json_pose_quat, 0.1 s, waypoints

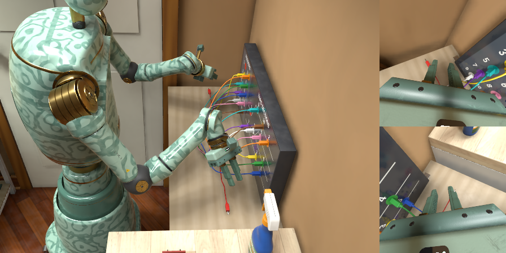R 530 -285 124, 37 -55 -75, -81 -59 3, 27. L 548 304 137, 59 51 -63, 71 -69 11, 27. Base. Camera 257 -1037 1026, 11 74 -66, 99 -12 4
{"right": {"position": [0.530, -0.285, 0.124], "rotation": [0.173, 0.837, -0.419, 0.306], "gripper": 0.027}, "left": {"position": [0.548, 0.304, 0.137], "rotation": [0.124, -0.821, -0.373, -0.414], "gripper": 0.027}, "base": [0.000, 0.000, 0.000]}

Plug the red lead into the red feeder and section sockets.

{"right": {"position": [0.516, -0.301, 0.068], "rotation": [0.219, 0.752, -0.541, 0.305]}, "left": {"position": [0.555, 0.347, 0.073], "rotation": [0.210, -0.769, -0.509, -0.327]}}
